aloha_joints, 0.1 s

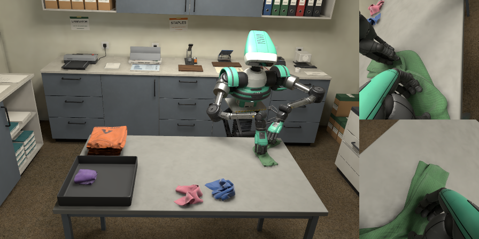R joints 59 34 -46 93 49 -96 55, 543 -147 27, -38 18 -91, 89 -20 -41, 35, tips 15 23 124, 21 73 125, 4 74 124, -13 73 122, -28 74 110. L joints 90 33 -93 107 74 -58 15, 444 -23 26, -8 15 -99, -45 88 17, 44, tips 16 -22 123, 21 -78 125, 4 -83 125, -13 -81 122, -28 -83 109. Torso joints 216. Base. Camera 1999 -1075 1012, -87 23 -44, 24 97 3
[1.573, 0.573, -1.623, 1.875, 1.288, -1.014, 0.257, 0.45, 0.016, -0.022, 0.123, 0.021, -0.078, 0.125, 0.004, -0.083, 0.125, -0.013, -0.081, 0.122, -0.028, -0.083, 0.109, 1.033, 0.590, -0.810, 1.620, 0.854, -1.676, 0.957, 0.36, 0.015, 0.023, 0.124, 0.021, 0.073, 0.125, 0.004, 0.074, 0.124, -0.013, 0.073, 0.122, -0.028, 0.074, 0.110, 0.216, 0.000, 0.000, 0.000]

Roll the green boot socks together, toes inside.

[1.581, 0.539, -1.624, 1.843, 1.304, -1.042, 0.255, 0.15, 0.017, -0.040, 0.119, 0.021, -0.066, 0.123, 0.004, -0.073, 0.124, -0.013, -0.074, 0.122, -0.028, -0.076, 0.109, 1.018, 0.604, -0.812, 1.653, 0.832, -1.658, 0.970, 0.44, 0.015, 0.018, 0.124, 0.021, 0.075, 0.126, 0.004, 0.076, 0.125, -0.013, 0.076, 0.122, -0.028, 0.078, 0.110, 0.216, 0.000, 0.000, 0.000]
